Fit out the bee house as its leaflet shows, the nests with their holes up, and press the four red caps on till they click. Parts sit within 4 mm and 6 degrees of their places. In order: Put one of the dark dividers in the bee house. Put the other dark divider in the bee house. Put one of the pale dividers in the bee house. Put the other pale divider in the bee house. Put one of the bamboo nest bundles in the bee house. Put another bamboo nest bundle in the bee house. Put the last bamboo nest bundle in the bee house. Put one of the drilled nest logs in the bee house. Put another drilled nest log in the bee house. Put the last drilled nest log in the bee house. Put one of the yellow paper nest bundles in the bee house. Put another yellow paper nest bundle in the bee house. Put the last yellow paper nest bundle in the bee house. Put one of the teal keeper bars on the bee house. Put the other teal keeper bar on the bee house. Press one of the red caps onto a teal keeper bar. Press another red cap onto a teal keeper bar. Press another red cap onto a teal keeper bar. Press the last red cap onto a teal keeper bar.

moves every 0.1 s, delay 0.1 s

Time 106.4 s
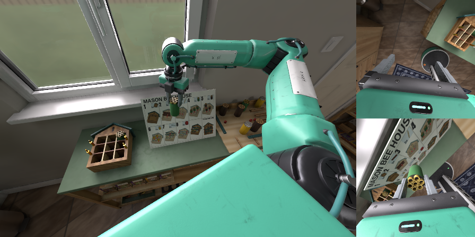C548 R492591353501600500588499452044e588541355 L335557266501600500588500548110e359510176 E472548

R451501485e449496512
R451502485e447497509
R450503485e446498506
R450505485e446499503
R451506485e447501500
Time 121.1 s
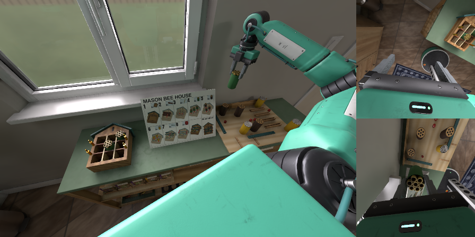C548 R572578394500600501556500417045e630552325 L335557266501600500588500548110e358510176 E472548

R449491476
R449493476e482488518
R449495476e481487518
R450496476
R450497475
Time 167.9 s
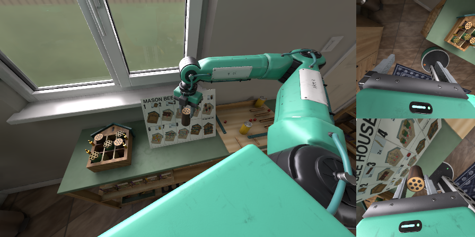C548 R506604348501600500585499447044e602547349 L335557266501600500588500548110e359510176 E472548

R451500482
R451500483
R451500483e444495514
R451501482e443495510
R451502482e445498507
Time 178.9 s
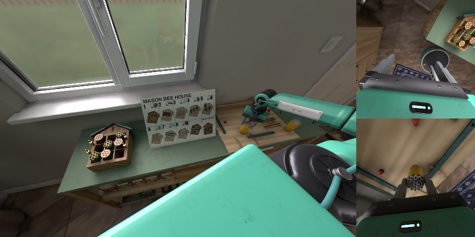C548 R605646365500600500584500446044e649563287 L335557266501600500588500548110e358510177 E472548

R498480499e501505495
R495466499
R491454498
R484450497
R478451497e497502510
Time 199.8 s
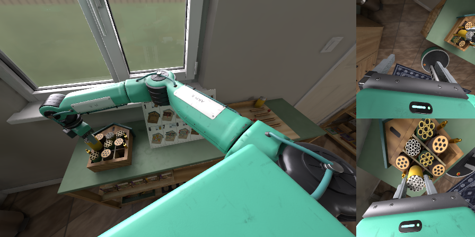C548 R395627326500600500588500452044e487560339 L336557266501600500588500548110e359510176 E472548

R502524500
R502527499
R501527499
R501522499
R501513499
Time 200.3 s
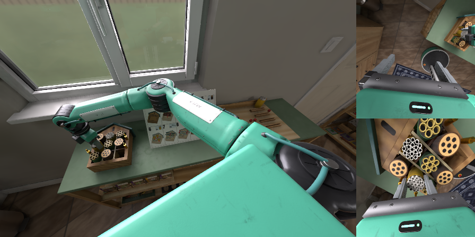C548 R395640326500600499588499453044e487568337 L336557266501600500588500548110e359510176 E472548

R502505499
hold
hold
hold
R502500500500500500510
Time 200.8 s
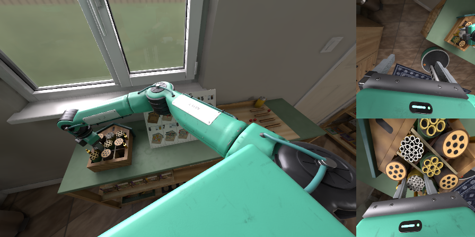C548 R395644326500600500588500453044e486570337 L336558266501600500588500548110e359510176 E472548

R502500500500500500505
hold
R500500500
R501495499
R502486499
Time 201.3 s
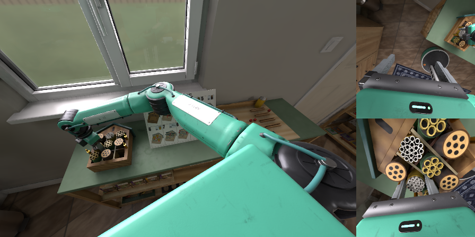C548 R395644326500600499588500453049e487570337 L336558266501600500588500548110e360510176 E472548

R504473501
R506460502
R510452502500501500500
R515450504500502500500
R520451506499502500500
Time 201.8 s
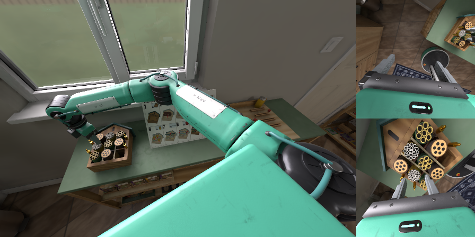C548 R398625327500600500588500452049e490561341 L336557266501600500588500548110e360510176 E472548

R525454508499502500500e520473514
R531457511500503499513
R536462512500504499500
R541467514500504500500
R544473515500504500500
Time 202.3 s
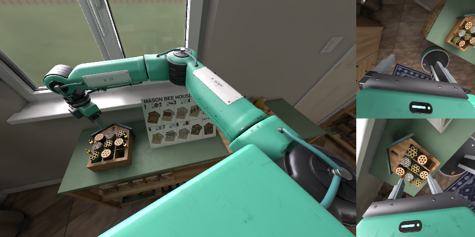C548 R414602333500600500585500447062e504546350 L336558266501600500588499548110e359510176 E472548

R546477516500504500500
R548481517499505499500
R549486517499505499500
R550489518500505500500
R551492518500505500500
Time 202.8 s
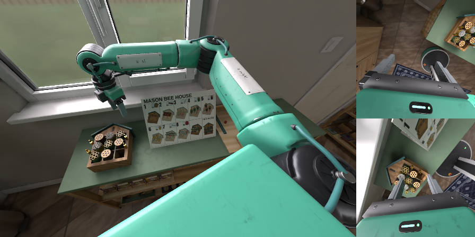C548 R439592342499600500580500440062e529540359 L336558266501600500588499548110e359510176 E472548

R552495518500505499500e550498506
R552497518500505499500e549498503
R551498517500505499500
R552499518500505499500
R552500518499505500500
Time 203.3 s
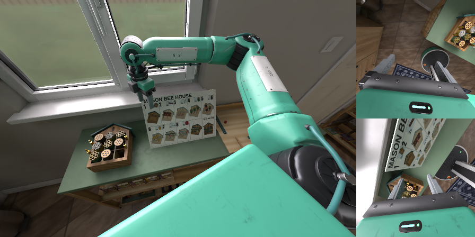C548 R466590352500600500574500432062e557539361 L335557266501600500588499548110e359510176 E472548

R551500518499505500500
R551500517500505499500
R551500517500505499500e547502487
R551500517500505500500
R550500518500505500500
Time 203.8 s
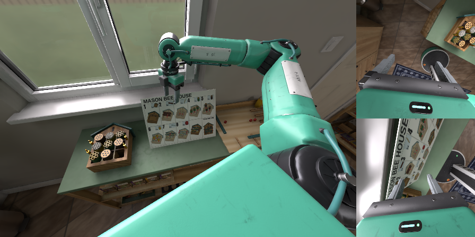C548 R494590362499600500567500426062e585542356 L335557266501600500588500548110e359510176 E472548

R551501518500505500500
R550502517500505499500
R548502517500505499500
R540503514501504500500
R529504509501503500500
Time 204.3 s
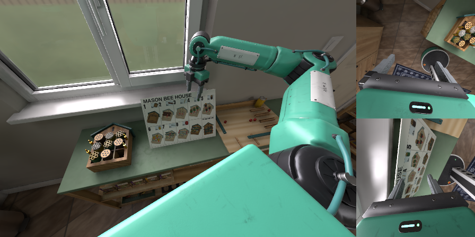C548 R521591372499600500559500420062e608547346 L335557266501600500588500548110e359510176 E472548

R516502504500502499500
R506500502
hold
hold
hold
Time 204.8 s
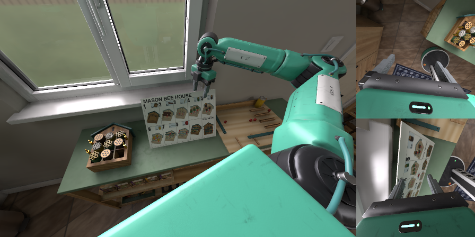C548 R527592374500600500558500418062e614549342 L335557266501600500588500548110e359510176 E472548

hold
hold
R499500498
hold
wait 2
B499496500
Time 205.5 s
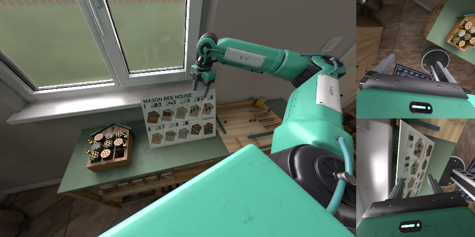C548 R526592374500600500558500418062e613549342 L335557266501600500588500548110e359510176 E472548

B496484500
B492469500
B489459500
B488458500
B490465500
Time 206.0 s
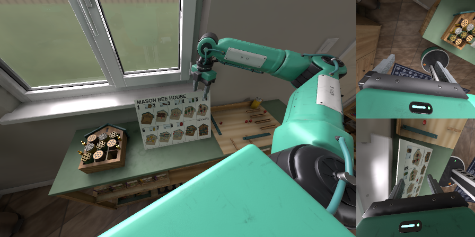C548 R527592374500600500558500418062e615549342 L336557266501600500588499548110e360510176 E472548

B494478500
hold
hold
hold
hold
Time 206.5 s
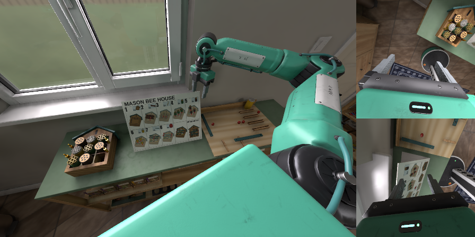C548 R526592374500600500558500418062e613549342 L334558266501600500588500548110e358510176 E472548

hold
hold
hold
R499499499
hold
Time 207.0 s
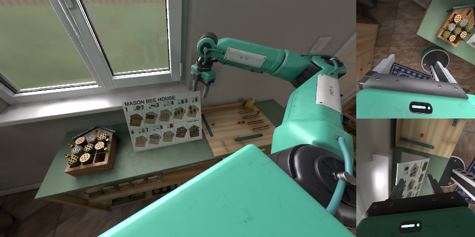C548 R526592374500600500558500418062e613549342 L335557266500600500588500548110e358510176 E472548

hold
R510499503500501500500
R520499507500502500500
R533500513500503500500
R544500518500504500500
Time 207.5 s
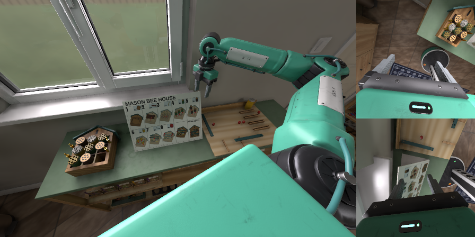C548 R530592376500600500556500417062e616550340 L335557266501600500588500548110e359510176 E472548

R550499521500505500500
R552499522500505500500
R552500522500506500500
R551500521501506500500
R550499521501505499500
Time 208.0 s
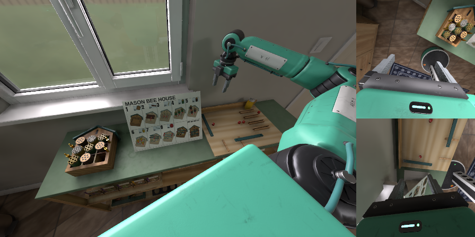C548 R557592388499600499548500413062e628554329 L335557266501600500588500548110e358510176 E472548

R551499521500505499500
R551500521500505500500
R551501522501505500500
R551502522501505499500
R550503521500505499500
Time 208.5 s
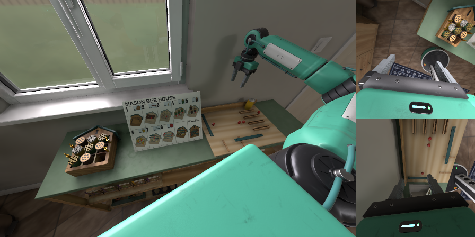C548 R585592400499600500540500408062e633556322 L335557266501600500588500548110e358510176 E472548

R550507521500505499500
R549511521501506500500
R547515520501505500500
R546520519501505499500e495497507 Le500499502
R543527519501505499500
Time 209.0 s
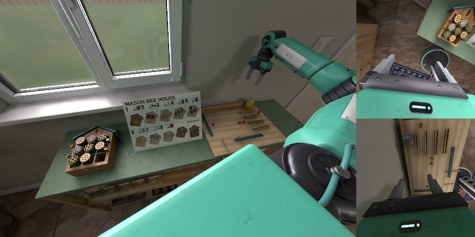C548 R612598412499600499530500405062e633556322 L335557266501600500588500548110e358510176 E472548

R539531518501504499500
R532540514501503499500
R525545511501502499500
R517548507501502499500
R510548505
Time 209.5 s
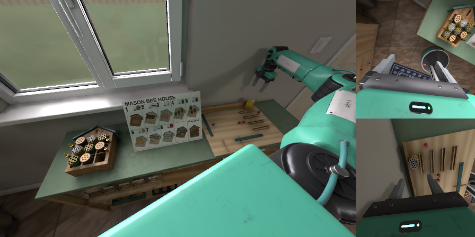C548 R633618421500600500524500403062e628557328 L335557266500600500588500548110e358510176 E472548

R505537502
R502523501
R500510499
R499502499
hold
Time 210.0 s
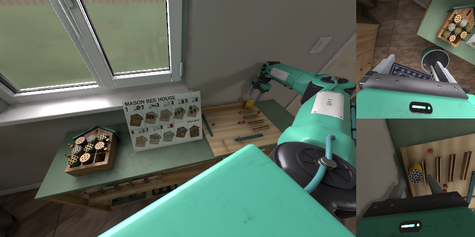C548 R636636422500600500523500403062e625562331 L335557266500600500588500548110e358510176 E472548

hold
hold
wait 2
R499498498
hold
R500498499
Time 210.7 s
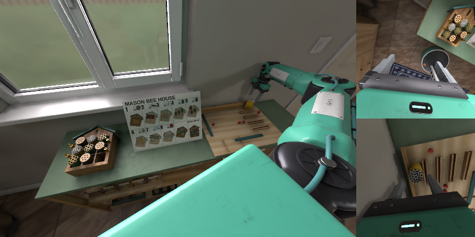C548 R636636422500600500522500403062e625562331 L335557266501600500588500548110e358510176 E472548

hold
hold
R500506499
R500513498
R500517498
R499517499
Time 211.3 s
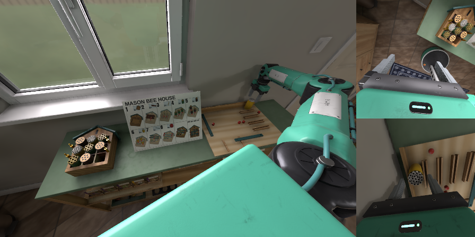C548 R636640422500600500522500403062e624563332 L335557266501600500588500548110e358510176 E472548

R499512499
R500506499500501500500
R500501499
hold
hold
R500499499500499500478
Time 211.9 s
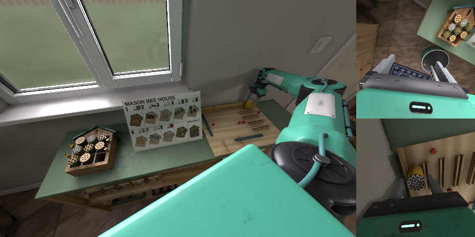C548 R636645423500600500521500402062e623565333 L335557266500600500588500548110e358510176 E472548

hold
hold
hold
R499494498
R499486498500500500495
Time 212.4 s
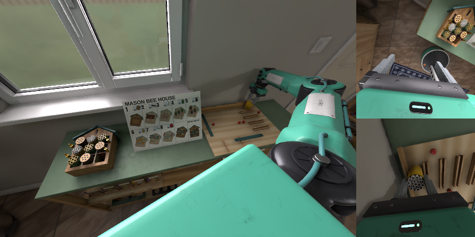C548 R636645423500600500522500403044e623565333 L335557266501600500588500548110e358510176 E472548

R500472498
R499457498
R496448497
R493445496
R489445494500499500500
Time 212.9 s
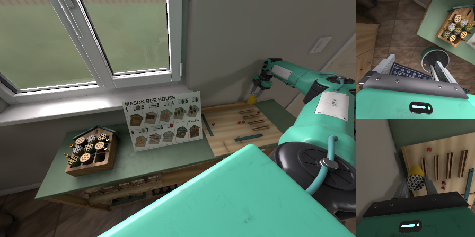C548 R635628422500600500522500403044e627560329 L335557266500600500588500548110e358510176 E472548

R485447492
R479450489499498501500
R473453487499497501500
R468457484500497500500
R463462482500497500500
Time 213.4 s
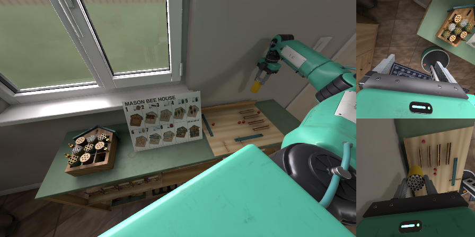C548 R625600418500600500525500403044e631556325 L335557266500600500588500548110e358510176 E472548

R459468480499496500500e501495497
R455474479499496500500e500495499
R452478478500495501500e499496501
R451482477500495501500e499497501
R451486476499495501500
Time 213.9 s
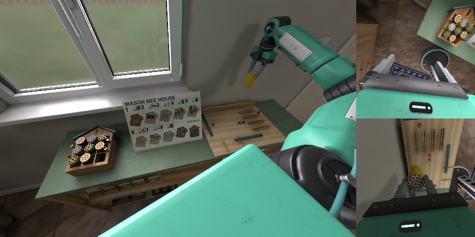C548 R603583407501600501532500405044e633554322 L335557266501600500588500548110e358510176 E472548

R449490476499495501500
R448493476499495501500
R448496476499495501500
R448498475499495501500
R448499475499495500500
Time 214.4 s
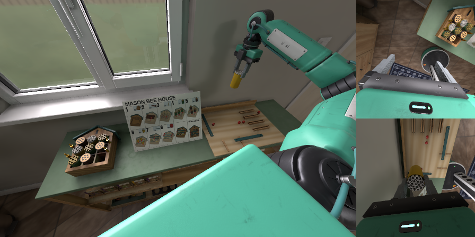C548 R576578395500600500541500409044e631553325 L335557266501600500588500548110e358510176 E472548

R449499475500495500500e486492515
R448500475500495501500e485492516
R449499476499495501500e481492519
R449500476499495501500e479491520
R449500475500495501500
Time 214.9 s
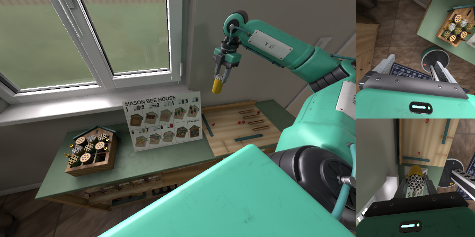C548 R548577382501600500549500413044e623549333 L335557266501600500588500548110e358510176 E472548

R450500475500495501500
R449500475499495500500
R450499476499495500500
R450499476500495501500e463489522
R450500476500495501500e462486520
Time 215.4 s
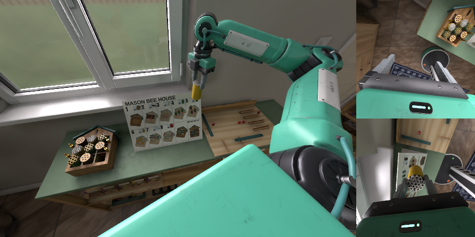C548 R520578369501600500557499418044e607544346 L335557266501600500588500548110e359510176 E472548

R451499476500495501500
R451499476500496501500
R451499476500496500500
R451499476500495500500
R452499476500495501500e450492511
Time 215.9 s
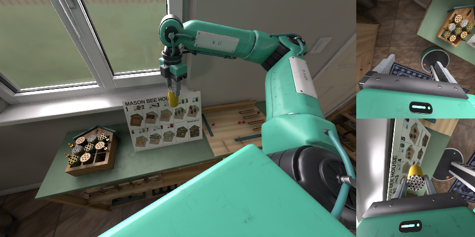C548 R491578355501600500564500423044e583538356 L335557266501600500588500548110e359510176 E472548

R452499476500495501500e449491508
R451499476500495501500e447492505
R451501476500495501500e447493502
R452502476500495501500
R452502476500495501500
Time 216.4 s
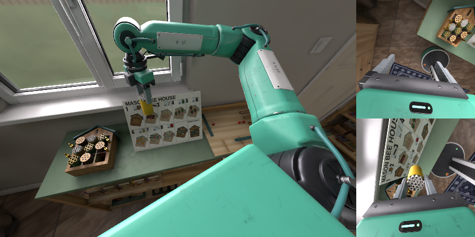C548 R464578343500600500571500430044e555533360 L335557266501600500588500548110e359510176 E472548

R453504477500495500500
R452506477500495500500
R452510477500496501500
R453513477500496501500
R455518478500495501500
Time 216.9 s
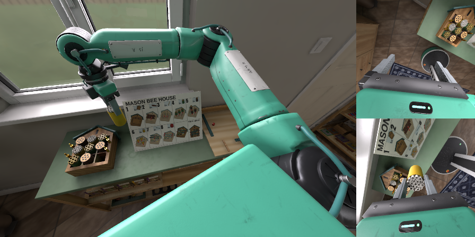C548 R436581330501600500577499437044e526533356 L335557266501600500588500548110e359510176 E472548

R457522479500495501500
R460527481501496501500
R464533483501497501500
R469539485500497501500
R474544488500497501500
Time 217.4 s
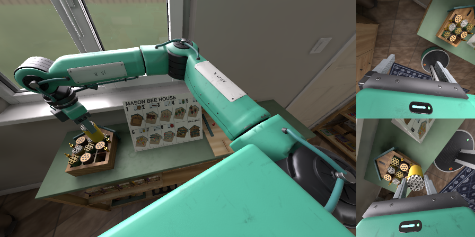C548 R412595318501600500582499443044e501541347 L336557266501600500588500548110e359510176 E472548

R481548491500498501500e478526488
R488550494e484527491
R494544497500499501500e490523494
R499531499e493517496
R500517499e495512497
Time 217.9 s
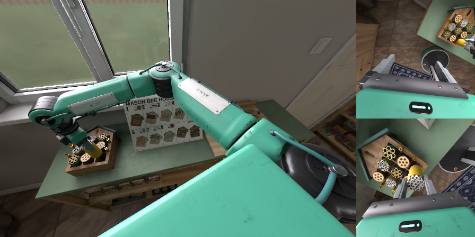C548 R402621314500600499584499446044e491554342 L336557266501600500588500548110e360510176 E472548

hold
R502500500
hold
hold
hold
